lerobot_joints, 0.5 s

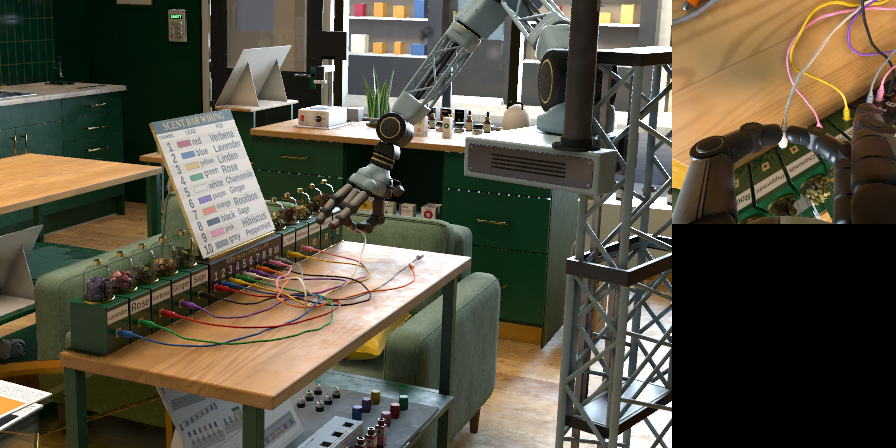R joints 42 63 37 110 -42 15 -64, 692 -34 966, 18 34 -92, 12 92 37, 3, tips 0 -14 158, 30 103 174, 0 12 160, -30 95 176. Torso joints 753. Base. Camera -1014 1937 1569, 65 -73 -22, -74 -67 2
{"j1.pos": 42.4, "j2.pos": 62.6, "j3.pos": 37.3, "j4.pos": 110.1, "j5.pos": -41.7, "j6.pos": 15.0, "j7.pos": -64.4, "grip.pos": 2, "thumb_x.pos": 0.0, "thumb_y.pos": -14.0, "thumb_z.pos": 157.8, "index_x.pos": 30.3, "index_y.pos": 102.8, "index_z.pos": 173.5, "middle_x.pos": 0.0, "middle_y.pos": 12.2, "middle_z.pos": 160.2, "ring_x.pos": -30.3, "ring_y.pos": 94.8, "ring_z.pos": 176.0, "t1.pos": 752.7, "forward.pos": 0.0, "left.pos": 0.0, "turn_left.pos": 0.0}

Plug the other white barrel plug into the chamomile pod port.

{"j1.pos": 49.3, "j2.pos": 79.4, "j3.pos": 52.4, "j4.pos": 94.6, "j5.pos": -42.5, "j6.pos": 38.1, "j7.pos": -88.7, "grip.pos": 0, "thumb_x.pos": 0.0, "thumb_y.pos": 1.6, "thumb_z.pos": 147.7, "index_x.pos": 30.3, "index_y.pos": 106.9, "index_z.pos": 170.5, "middle_x.pos": 0.0, "middle_y.pos": -12.9, "middle_z.pos": 143.1, "ring_x.pos": -30.3, "ring_y.pos": 94.9, "ring_z.pos": 176.0, "t1.pos": 752.2, "forward.pos": -0.1, "left.pos": 0.0, "turn_left.pos": 0.0}
